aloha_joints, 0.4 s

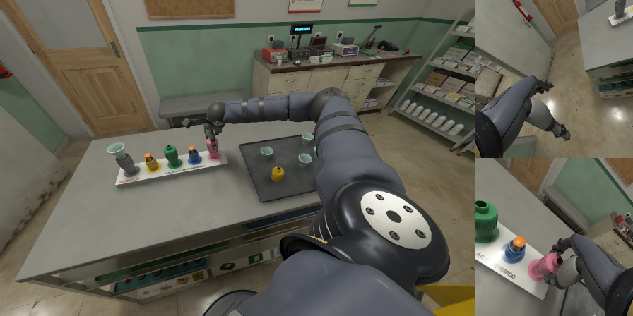R joints 92 58 -102 97 54 -63 72, 615 -337 114, 1 1 -100, 94 -35 1, 42, tips 14 18 124, 24 74 125, 6 76 125, -10 42 56, -22 42 51. L joints -30 69 73 118 85 -98 7, 349 505 295, 0 0 -100, -100 0 0, 96, tips 15 12 123, 21 -106 124, 4 -106 125, -13 -107 122, -28 -104 102. Torso joints 725. Base. Head -41 45. Camera 112 -53 579, 54 -46 -70, -65 -76 0
[-0.519, 1.196, 1.271, 2.056, 1.479, -1.709, 0.126, 1.00, 0.015, 0.012, 0.123, 0.021, -0.106, 0.124, 0.004, -0.106, 0.125, -0.013, -0.107, 0.122, -0.028, -0.104, 0.102, 1.603, 1.008, -1.788, 1.698, 0.938, -1.097, 1.260, 0.43, 0.014, 0.018, 0.124, 0.024, 0.074, 0.125, 0.006, 0.076, 0.125, -0.010, 0.042, 0.056, -0.022, 0.042, 0.051, 0.725, 0.000, 0.000, 0.000, -0.708, 0.781]

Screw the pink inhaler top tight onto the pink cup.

[-0.520, 1.193, 1.270, 2.058, 1.478, -1.708, 0.125, 1.00, 0.015, 0.012, 0.123, 0.021, -0.106, 0.124, 0.004, -0.106, 0.125, -0.013, -0.107, 0.122, -0.028, -0.104, 0.102, 1.580, 0.780, -1.766, 1.528, 0.971, -1.591, 1.927, 0.28, 0.016, 0.032, 0.122, 0.023, 0.067, 0.124, 0.006, 0.068, 0.123, -0.010, 0.042, 0.056, -0.022, 0.042, 0.051, 0.726, 0.000, 0.000, 0.000, -0.708, 0.781]
